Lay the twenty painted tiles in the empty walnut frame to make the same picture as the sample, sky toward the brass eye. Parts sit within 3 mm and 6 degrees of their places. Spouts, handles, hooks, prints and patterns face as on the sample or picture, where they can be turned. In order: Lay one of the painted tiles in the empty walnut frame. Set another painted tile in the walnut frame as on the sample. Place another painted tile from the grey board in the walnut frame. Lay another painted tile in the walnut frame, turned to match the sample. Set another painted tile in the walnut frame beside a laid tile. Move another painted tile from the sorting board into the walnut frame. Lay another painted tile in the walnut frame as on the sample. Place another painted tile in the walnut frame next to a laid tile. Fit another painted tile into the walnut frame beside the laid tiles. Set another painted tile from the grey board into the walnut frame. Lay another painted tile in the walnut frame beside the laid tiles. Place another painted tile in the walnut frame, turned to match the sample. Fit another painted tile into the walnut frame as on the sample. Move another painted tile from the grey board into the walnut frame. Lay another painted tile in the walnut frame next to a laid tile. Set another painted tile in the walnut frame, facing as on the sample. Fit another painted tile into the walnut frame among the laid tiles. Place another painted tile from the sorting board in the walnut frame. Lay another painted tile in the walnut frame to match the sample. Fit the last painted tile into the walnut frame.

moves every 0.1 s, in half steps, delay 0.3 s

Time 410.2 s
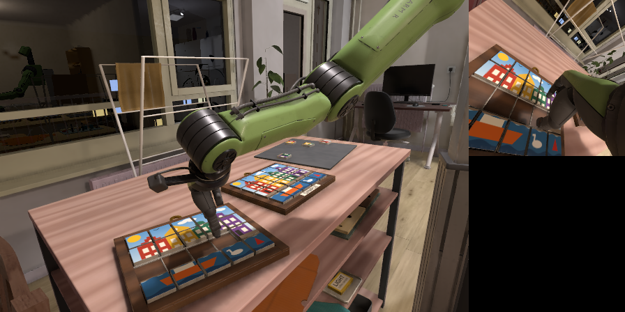C516 R485564365516598511466495594033t515514624i515580625m506543574r490540566e545506379

B500500498
B500500491
B500500481
B500500470
B500500460
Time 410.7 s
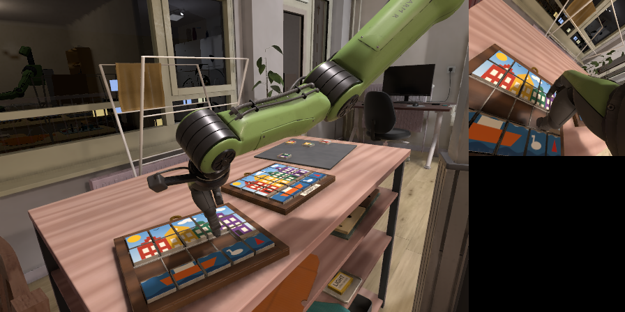C516 R485564366515598511467495594033t515514624i515580625m506543574r490540566e545506381

R500500502 B500500451
R500500502 B500500443
B500500437
R500500502 B500500431
B500500425
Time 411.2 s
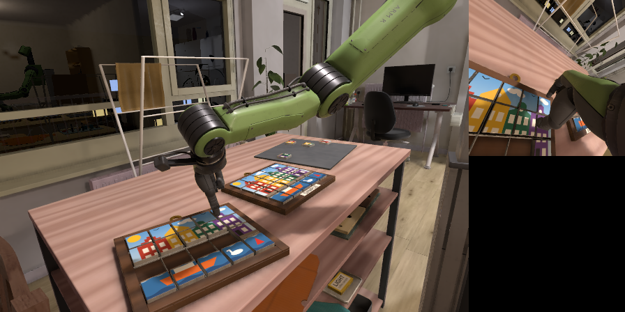C516 R486564397517598508484495599033t515514624i515580625m506543574r490540566e547506397

B500500421
B500500419
B500500418
B500500417
B500500418
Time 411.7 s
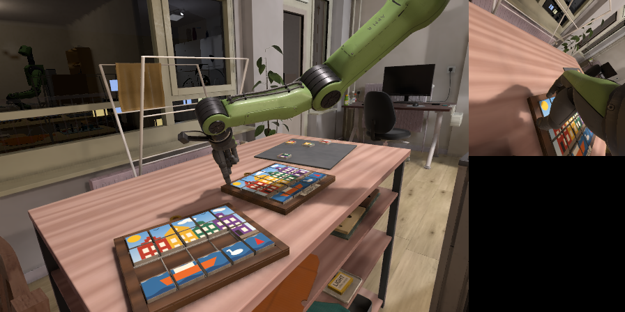C516 R497564443519598503512495599033t515514624i515580625m506543574r490540566e556506425

B500500421
B500500425
B500500430
B500500436
B500500444
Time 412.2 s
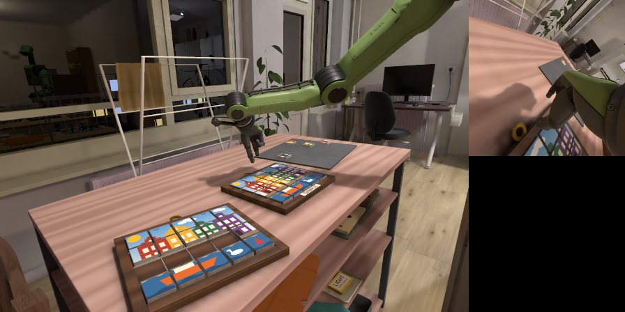C516 R523564485519598497540495591033t515514624i515580625m506543574r490540566e574506451

B500500452
R500500498 B500500461
B500500470
B500500480
R500498498 B500500490
